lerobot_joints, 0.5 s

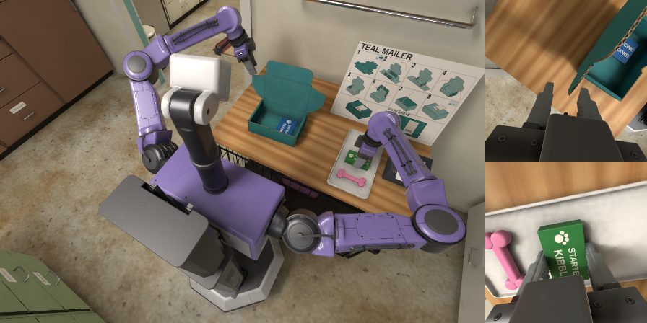R joints 122 66 58 103 -46 -103 -25, 492 -341 22, 0 0 -100, 100 0 0, 54. L joints 137 39 57 81 -21 -91 -3, 581 183 217, 22 -30 -93, -89 -46 -6, 38. Torso joints 436. Base. Camera -126 -226 798, 43 31 -85, 50 -86 -7
{"right_j1.pos": 122.4, "right_j2.pos": 65.9, "right_j3.pos": 57.7, "right_j4.pos": 103.5, "right_j5.pos": -46.2, "right_j6.pos": -102.5, "right_j7.pos": -24.6, "right_grip.pos": 58, "left_j1.pos": 137.1, "left_j2.pos": 38.6, "left_j3.pos": 57.3, "left_j4.pos": 80.8, "left_j5.pos": -21.3, "left_j6.pos": -90.6, "left_j7.pos": -3.5, "left_grip.pos": 40, "t1.pos": 436.4, "forward.pos": 0.0, "left.pos": 0.0, "turn_left.pos": 0.0}

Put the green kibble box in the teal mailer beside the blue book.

{"right_j1.pos": 124.9, "right_j2.pos": 65.3, "right_j3.pos": 59.0, "right_j4.pos": 102.6, "right_j5.pos": -41.9, "right_j6.pos": -107.3, "right_j7.pos": -22.4, "right_grip.pos": 53, "left_j1.pos": 137.1, "left_j2.pos": 38.7, "left_j3.pos": 57.3, "left_j4.pos": 81.0, "left_j5.pos": -21.4, "left_j6.pos": -90.5, "left_j7.pos": -3.5, "left_grip.pos": 40, "t1.pos": 437.2, "forward.pos": 0.0, "left.pos": 0.0, "turn_left.pos": 0.0}
